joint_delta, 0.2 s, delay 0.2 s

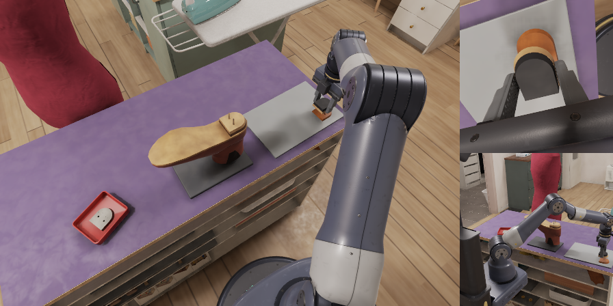R joints 42 60 48 0 72 -136, 516 -407 58, -1 1 -100, -100 -7 1, 46. Torso joints 515. Base. Camera 153 136 731, 45 -24 -86, -49 -87 -2

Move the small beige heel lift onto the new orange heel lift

R499504505500490501489 B500500500
